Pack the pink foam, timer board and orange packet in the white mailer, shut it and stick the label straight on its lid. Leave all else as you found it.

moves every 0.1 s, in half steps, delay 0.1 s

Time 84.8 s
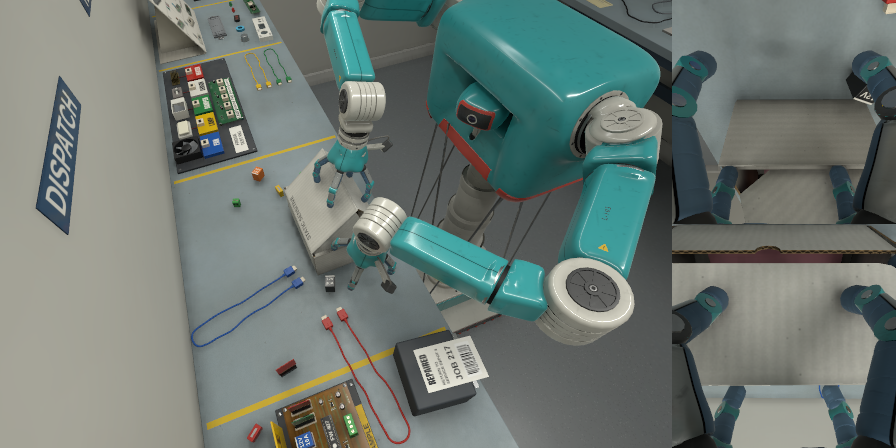C554 R495651384478597491463483409101t500442623i559500623m500556623r444500623e501582458 L507670350489595528460521411120t500566623i566500624m500433623r434500623e575615297

R485520494
R504528502t500502501i499500500
R513536505500500500500i498500500
R517538506501500498500t500503501e499510497
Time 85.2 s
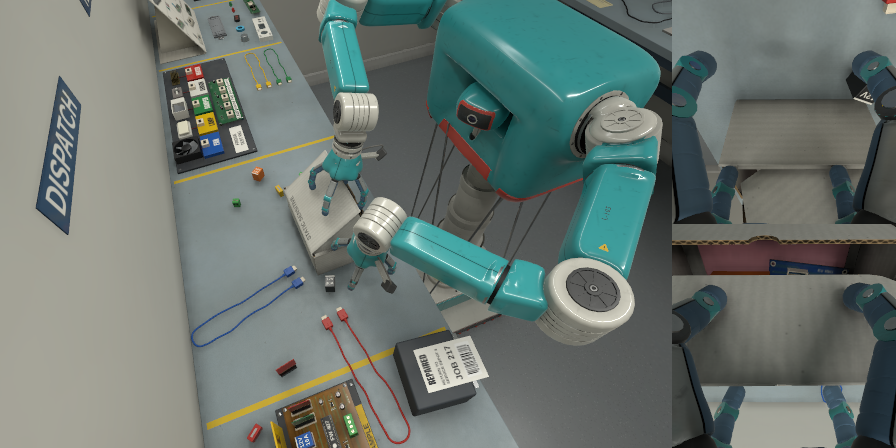C554 R494656383478597491463483409102t500442623i560500623m500557623r443500623e501586457 L507670350489595528460521411120t500566623i566500624m500433623r434500624e575615297

R520534508503500495500i498500500
R524530510504500493500i497500500 Lr505500501
R529528513505500491500
R535522516503500490500t500503501
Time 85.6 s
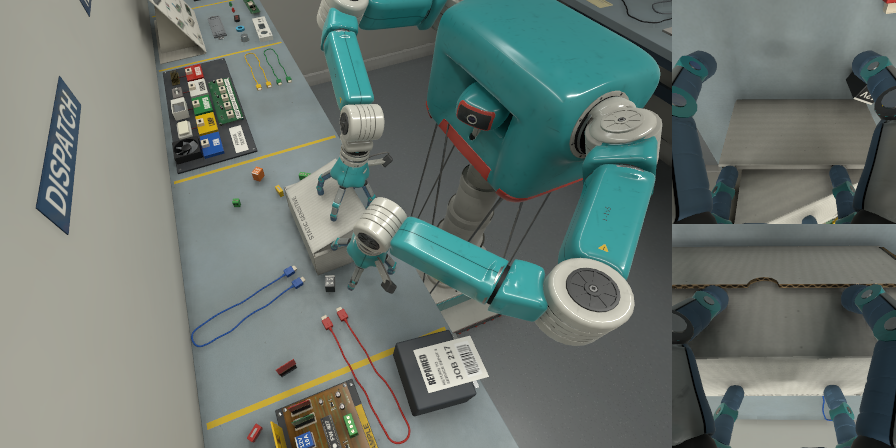C554 R498663385481598493462486409102t500443623i558500623m500558623r442500623e501588456 L507670350489595528460521411120t500566623i566500624m500433623r434500623e575615297

R539518516503500490500t500501500m500498500r502500501
R537518515505500491500t500499500m500497500
R534520513505500491500t500498499r503500501 Lr504500501
R529518510502500492500m500497500r504500501
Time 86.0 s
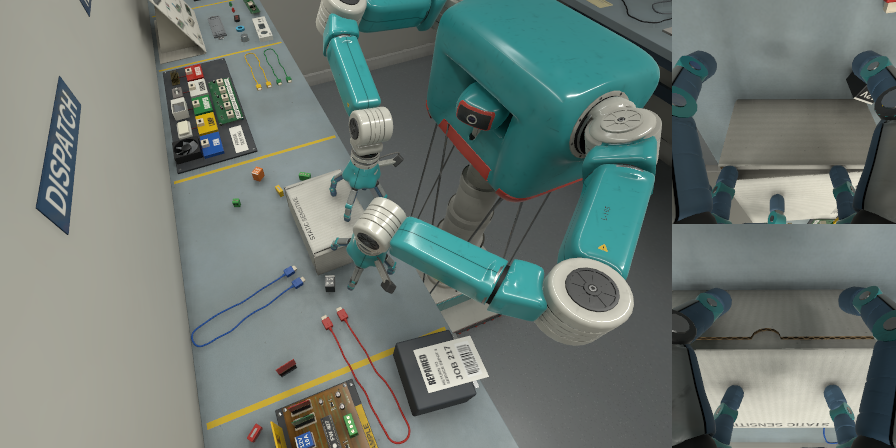C554 R506668388487599495461491408100t500444624i556500623m500558623r442500623e500590457 L507670350489595528460521411120t500566623i566500624m500433623r434500623e575615297

R517510506
R505502503501500498500m500499500
Rm500501500
Rr506500500
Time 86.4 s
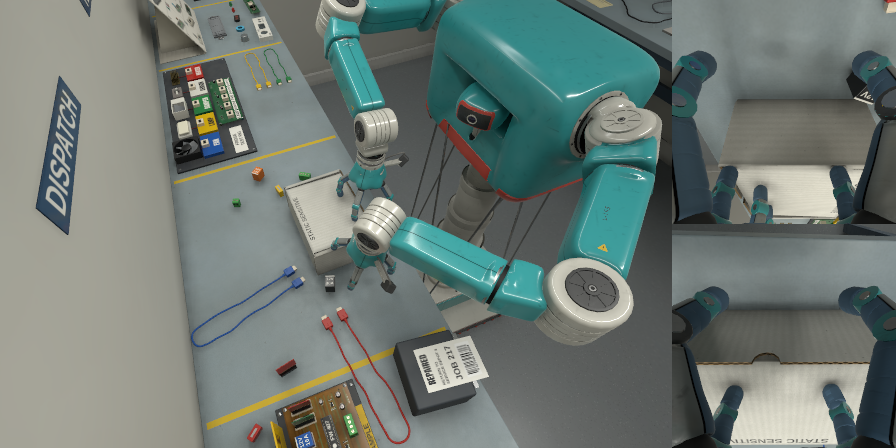C554 R509669389489599496461492408100t500443623i556500623m500556623r441500623e500591457 L507670350489595528460521411120t500566623i566500624m500433623r434500623e575615297

R498498499501498498500t500504500i495500500m500495500 L504516497t500496500i497500500m500516502r507500501
R492478498502486496500t500512500i487500500m500487500r513500500 L504496497491504500500t500488500i489500499m500515500r513500500
R483456498505474496500i487500500r513500500 L507472495492506503500m500513500
R472444497504468497500t500508500i487500500m500487500r512500500e499478511 L514462489495516509500t500491500i489500500m500512500r512500500
R465446498504466497500t500504500i488500500m500488500r512500500e500480509 L525464486500526518500t500495500i488500500m500511500r512500500
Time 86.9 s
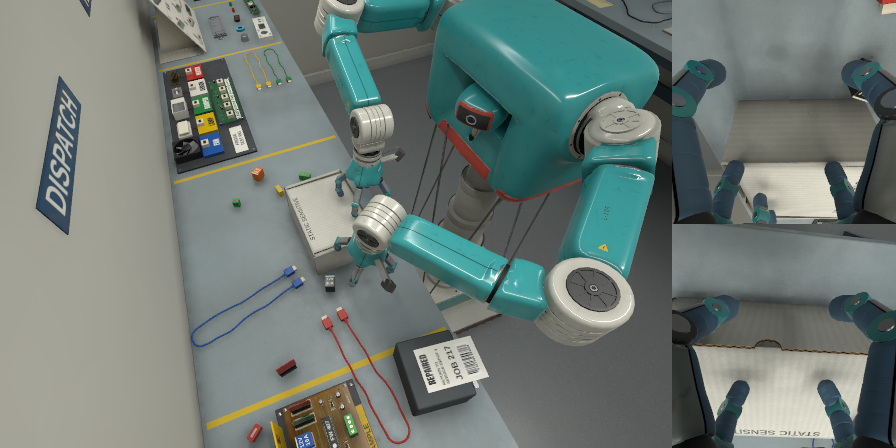C554 R508665389492600497471495405081t500452623i547500623m500547623r451500623e499590458 L507668349489596526458519411099t500557623i557500623m500445623r443500623e575614297

R459450497504464497500t500503500i488500500m500488500r512500500 L533478479502530521500t500496500i487500500m500512500r512500500
R454454497504464497500t500505500i488500500m500488500r512500500 L537486476502532521500t500495500i488500500m500512500r512500500
R453458496505464496500t500511500i488500500m500488500r512500500 L537490476501532521500t500493500i488500500m500512500r512500500
R450460497505464496500t500512500i488500500m500488500r512500500 L538492474500530522500t500492500i488500500m500512500r512500500
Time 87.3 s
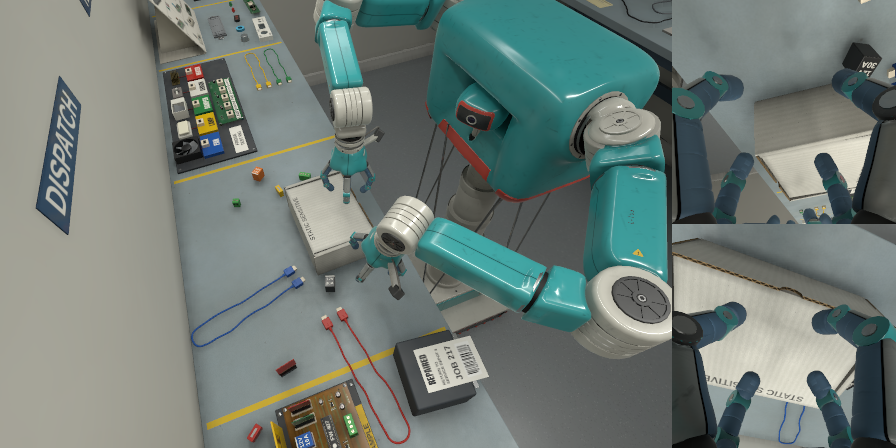C554 R499655388495600498497498400063t500457623i533500623m500534623r465500623e499587460 L513663345481594530438512423081t500551623i544500623m500457623r456500623e586611292

R450464497502464496500t500512500i489500500m500488500r512500500 L538494474502528523500t500491500i488500500m500512500r512500500
R448464496502464496500t500512500i495500500m500495500r505500500 L540496475502530523500t500488500i488500500m500513500r512500500
R448466496502464496500t500512500i495500500m500495500r505500500 L539496477499530524500t500488500i488500500m500513500r512500500
R454472497501468498500t500502499i496500499m500496499r504500499 L537496476499528524500t500488500i495500500m500506500r505500500
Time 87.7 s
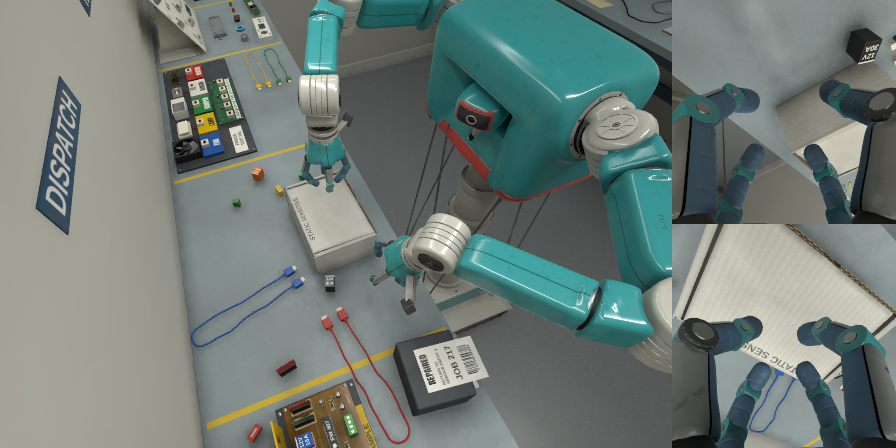C554 R487647388499600499523499403036t500472623i521500623m500522623r477500623e499588459 L521662339473589536421500439056t500540623i531500623m500470623r470500623e601610287

R474482498500482500500t500504498i488500496m500488496r512500496 L537498476499528524500t500488500i494500500m500505500r506500500
R493492501502494501500t500502499i498500499m500498499r502500499 L540498475498528526500t500491500i498500499m500502499r502500499
Rt500508498i494500497m500493497r507500497 L539498477496526525500t500497499i491500498m500509498r509500498
Rt500511497i490500495m500490495r511500495 L539498477495526527500t500497500i498500500m500502500r502500500
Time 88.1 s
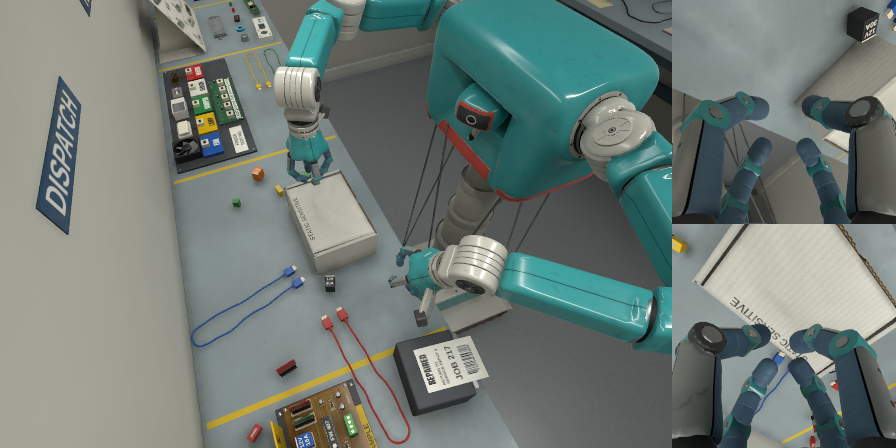C554 R481643387500600500537500407022t500479622i514500621m500514621r484500621e501589456 L529662334464584541412483456034t500525623i523500623m500478623r477500623e615607285

Rt500499502i504500502m500503502r497500502 L539498477495526527500t500497499i496500499m500504499r504500499
Rt500500501i499500500m500499500r502500500 L537498476495526527500t500491497i491500496m500510495r509500496
Rt500496503i509500504m500509504r492500504 L537498476494524529500t500499500i499500500m500500499r501500500
L539498477493524528500t500497499i494500498m500505498r506500498
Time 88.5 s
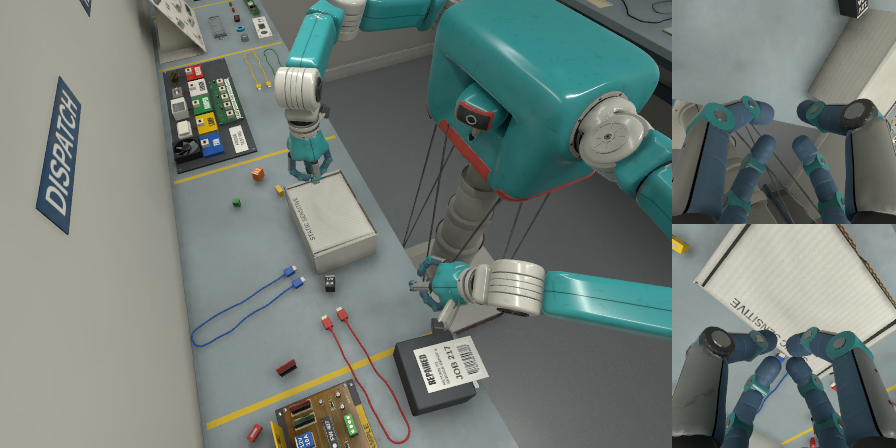C554 R481643387500600500537500407016t500483622i513500621m500512621r487500621e501589456 L536662329455577546411464474023t500520622i517500622m500484622r483500622e628601287

L539498477493524528500t500502502i506500503m500493503r494500503
Rt500499500r497500501 L537498476492524529500i505500502
L537500476491524531500r494500502
L537500476491522531500
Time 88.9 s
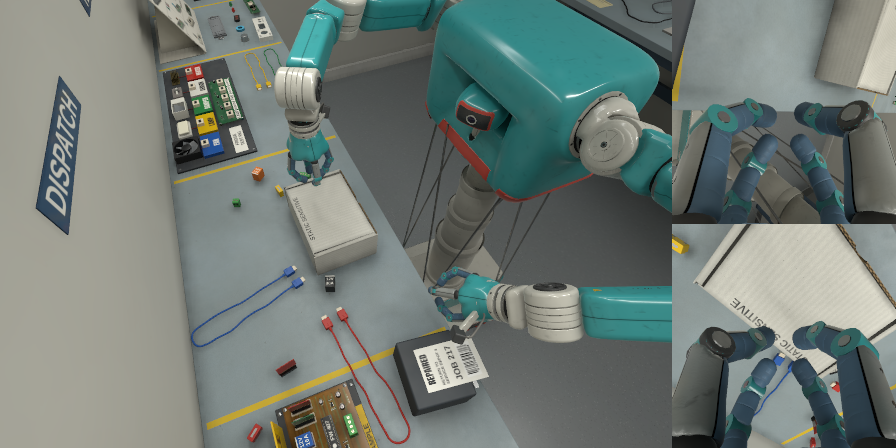C554 R481643387500600500537500407023t500482623i518500623m500518623r482500623e501589456 L544662323448569550418444491024t500520623i518500622m500483622r482500623e638592290

L537500476491522531500
L537500476491522531500m500499500
L533498474489520530500
L534498473488518532500
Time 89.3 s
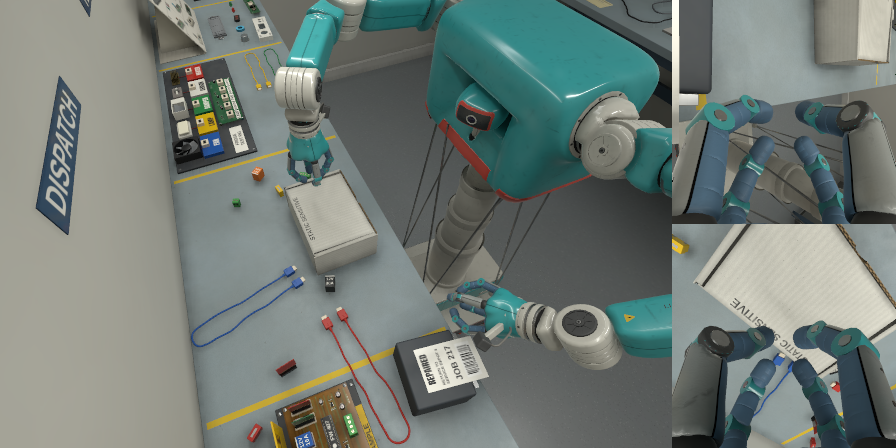C554 R481643387500600500537500407024t500481623i518500623m500518623r481500623e501589456 L552662318441560554432427508027t500521623i520500623m500480623r480500623e641585294

L534500473487518534500
L533500472487516534500
L531502471487516534500
L531502471487516534500
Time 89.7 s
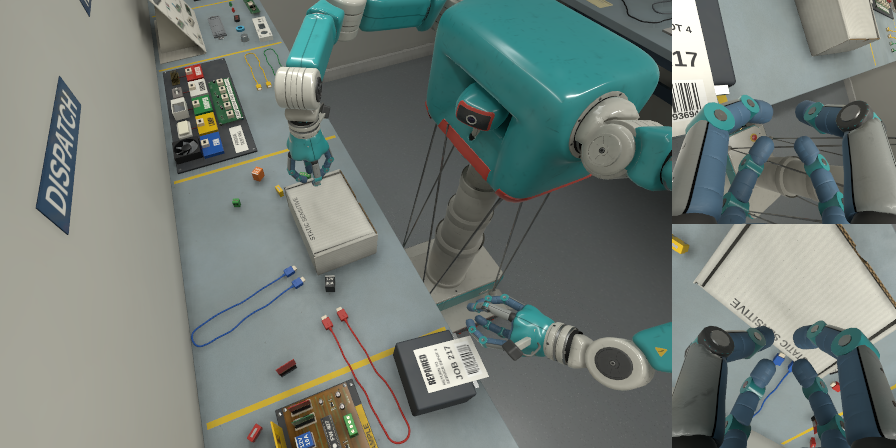C554 R481643387500600500537500407024t500481623i518500623m500518623r481500623e501589456 L559662311434550556453414522028t500521623i520500623m500480623r479500623e642582295

L530504468487514534500
L528504467486512531500
L525506465485512533500
L522506466485512533500
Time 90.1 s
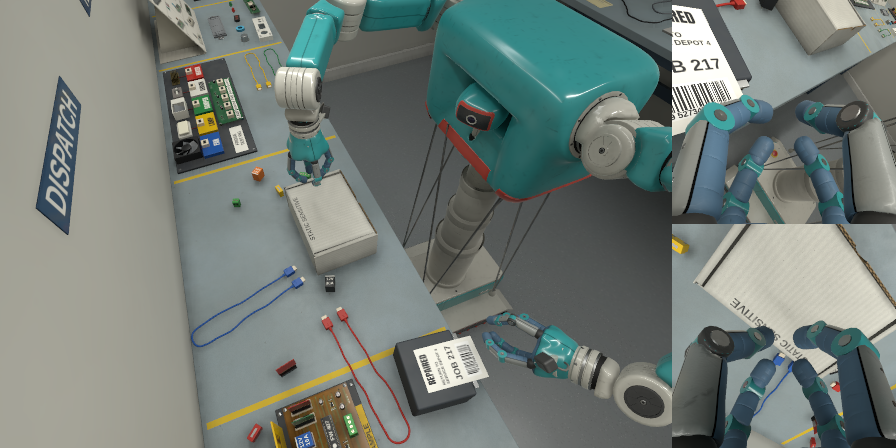C554 R481643387500600500537500407024t500481623i518500623m500518623r481500623e501589456 L565663304429539558478409535028t500521623i520500623m500480623r479500623e643584294

L518508464485510533500
L516508461485508533500
L513510457487508529500
L509514453488506523500
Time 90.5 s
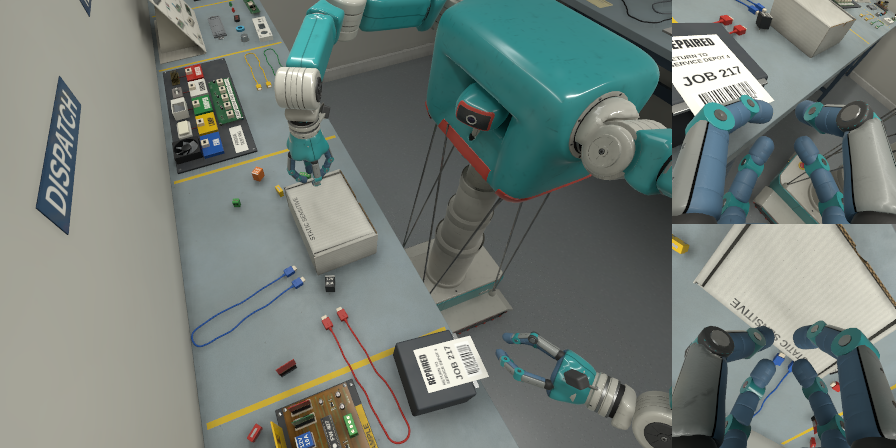C554 R481643387500600500537500407024t500481623i518500623m500518623r481500623e501589456 L569665296425527560504411546028t500521623i520500623m500480623r479500623e642591292

L497518449493502514500e501558489
L487518455e500556491
L491512473e498534495
L496500491e495508497
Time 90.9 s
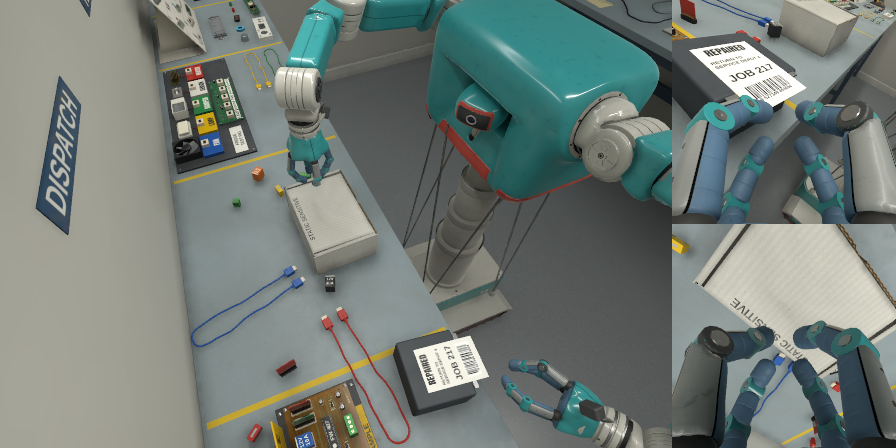C554 R481643387500600500537500407024t500481623i518500623m500518623r481500623e501589456 L569669286423522560515415550028t500521623i520500623m500480623r479500623e642602290

hold
hold
hold
hold
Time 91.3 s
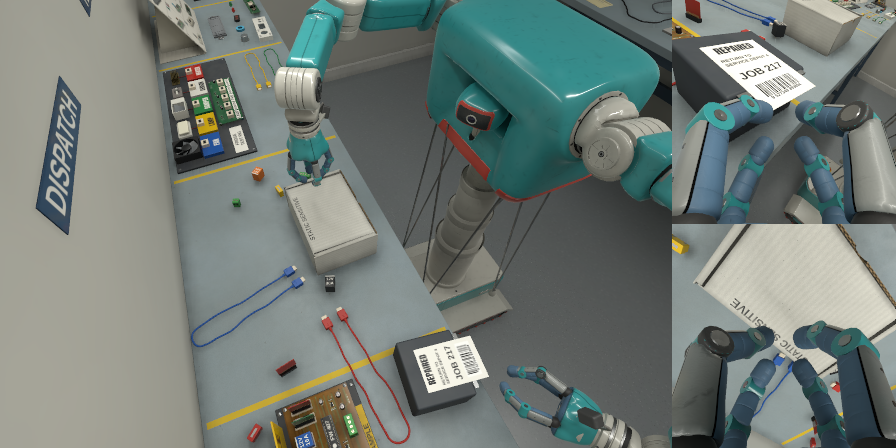C554 R481643387500600500537500407024t500481623i518500623m500518623r481500623e501589456 L568669284423522560515415550028t500521623i520500623m500480623r479500623e641603289

R502496501
R504496502
hold
R502496501
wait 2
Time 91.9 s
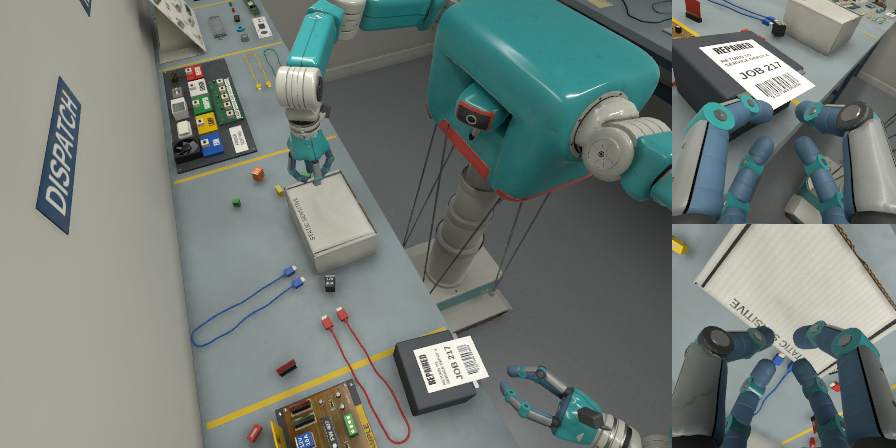C554 R481643387500600500537500407024t500481623i518500623m500518623r481500623e501589456 L568670284423522560515415550028t500521623i520500623m500480623r479500623e641603289

L487502511500502500500
L470506523
L465506529500502500500
L466502527
L471498526
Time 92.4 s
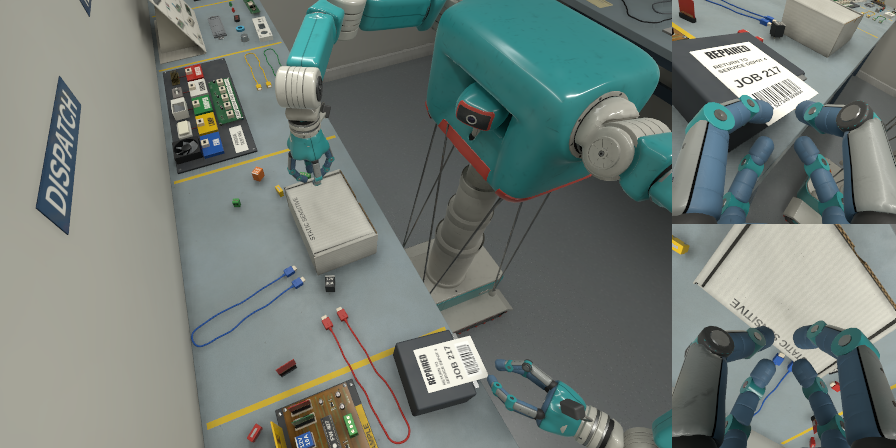C554 R481643387500600500537500407024t500481623i518500623m500518623r481500623e501589456 L563671288424522561516415550028t500521623i520500623m500480623r479500623e641605289

L478498520
L487498511
hold
hold
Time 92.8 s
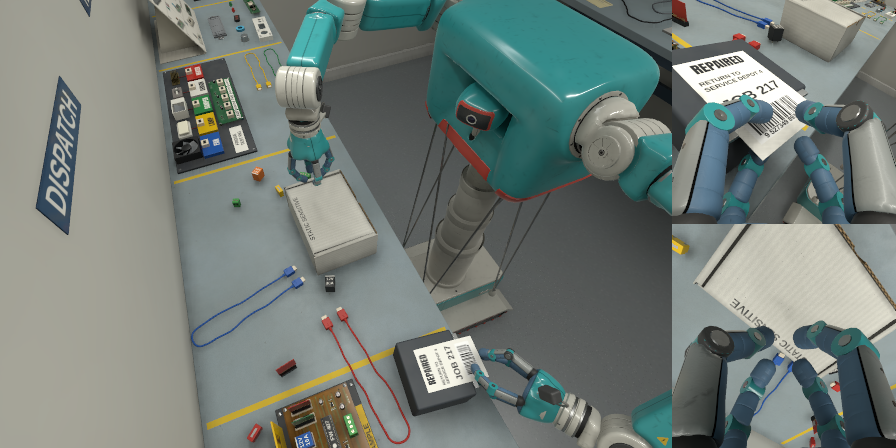C554 R481643387500600500537500407024t500481623i518500623m500518623r481500623e501589456 L558671292424522561516415550028t500521623i520500623m500480623r479500623e640606289

hold
hold
L501498503e508508502
Le516516504
Le516520504
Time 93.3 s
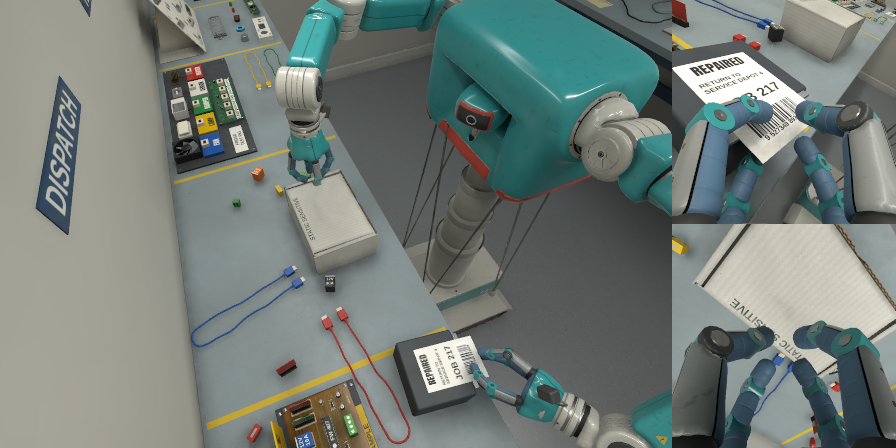C554 R481643387500600501537500407024t500481623i518500623m500518623r481500623e501589456 L558671293424522561516415550028t500521623i520500623m500480623r479500623e640607289

Re502492501 Le518522505
L499498502499502502500e518524505
Le518524505
Le520530508
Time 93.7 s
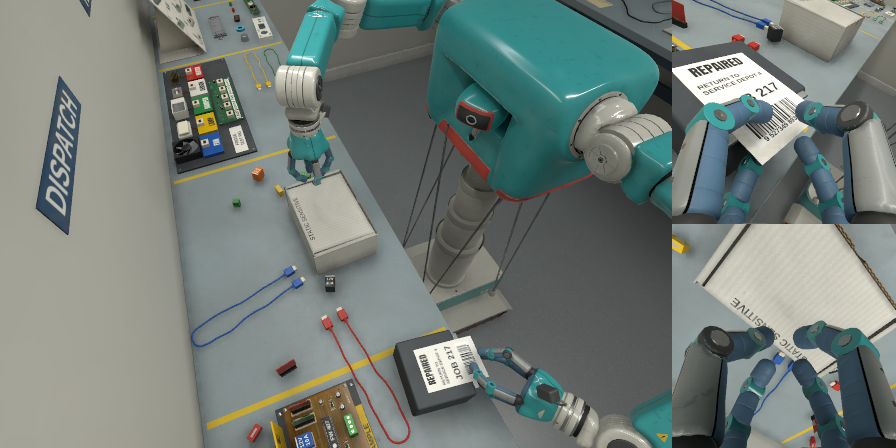C554 R481643387500600500537500407024t500481623i518500623m500518623r481500623e501588456 L558671293424522562516415550028t500521623i520500623m500480623r479500623e644611290

L499496502e522532509
Le521534511
Le521538511
L500496500e520538513
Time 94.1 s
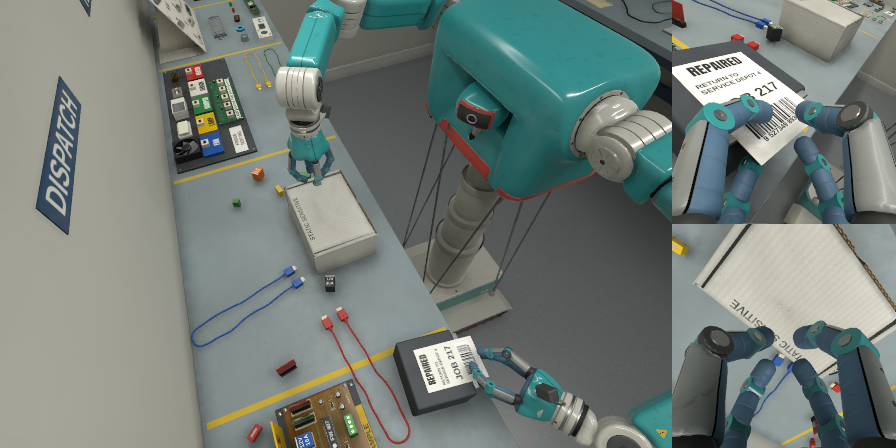C554 R481643387500600500537500407024t500481623i518500623m500518623r481500623e501588456 L558671292424522561516415550028t500521623i520500623m500480623r479500623e649618292

Le520544515
L499496502e515542514
Lt500495500i495500500m500504500r505500500e511538513
Le510530512
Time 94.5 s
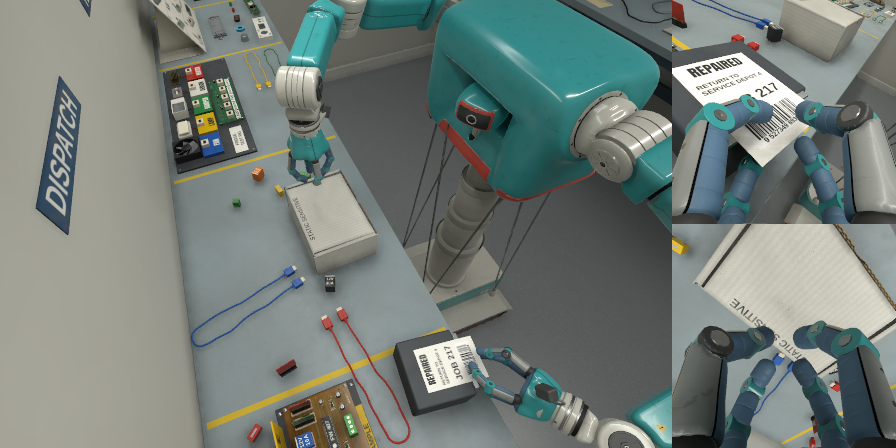C554 R481643387500600500537500407024t500481623i518500623m500518623r481500623e501588456 L558671293424522561516415550027t500520623i520500623m500480623r480500623e653626295

Lt500495500i495500500m500505500r505500500
Lt500495500i495500500m500505500r505500500
Lt500495500i495500500m500505500r505500500
Lt500495500i495500500m500505500r505500500
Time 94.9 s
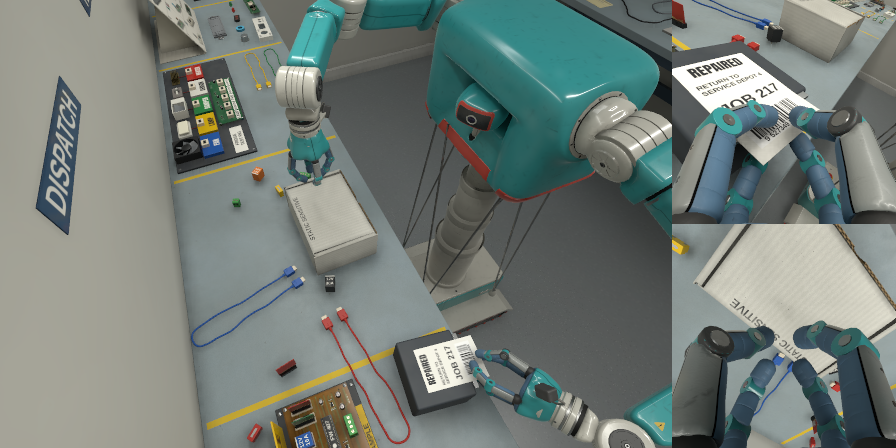C554 R481643387500600500537500407024t500481623i518500623m500518623r481500623e501588456 L558671293424522561516415550015t500514623i514500623m500485623r485500623e654630296

Lt500495500i495500500m500505500r506500500
Lt500495500i495500500m500505500r506500500
Lt500495500i498500500m500505500r506500500
Lt500495500i499500499m500505500r507500499
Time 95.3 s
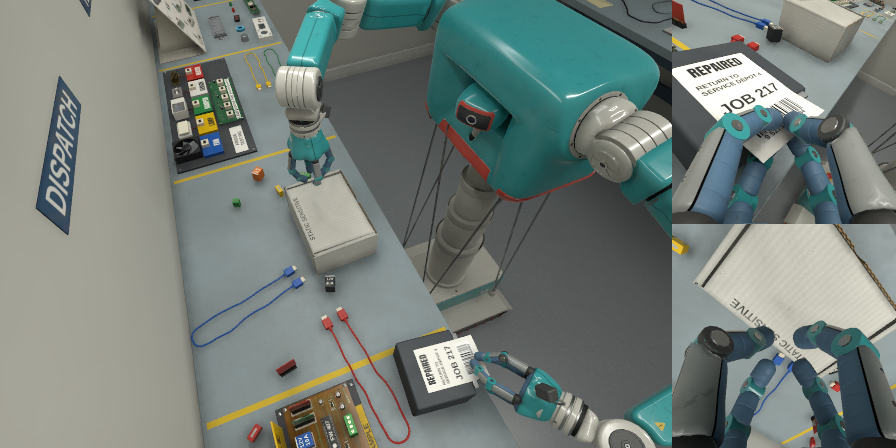C554 R481643387500600500537500407024t500481623i518500623m500518623r481500623e501588456 L558671293424522561516415550004t500508624i511500624m500490623r490500624e654630296

Lt500500499m500506500r503500499
Lt500497498i494500497m500503498r507500496
Lt500491495i487500494m500510494r514500492
Lt500488493i483500491m500514490r518500489
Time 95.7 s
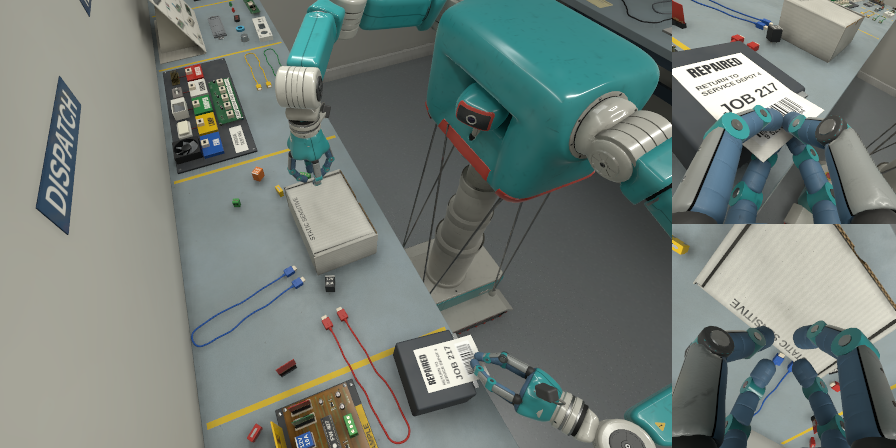C554 R481643387500600500537500407024t500481623i518500623m500518623r481500623e501588456 L558671293424522561516415550000t500507624i510500623m500493624r491500624e654630296

Lt500489494i485500492m500513491r517500490
L503498499i485500491m500513491r517500490
Lt500488493i483500490m500515490r518500489
Lt500487492i482500489m500517489r520500487
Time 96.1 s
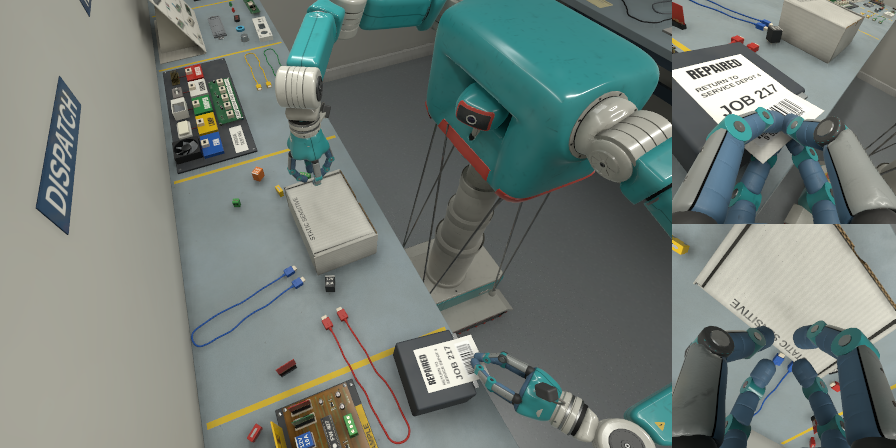C554 R481643387500600500537500407024t500481623i518500623m500518623r481500623e501588456 L558671293424522561516415550000t500506623i508500623m500494623r492500624e654630296

L509498500t500486491i480500488m500518488r521500486
L522496505
L537490508i481500488
L542468510i480500487
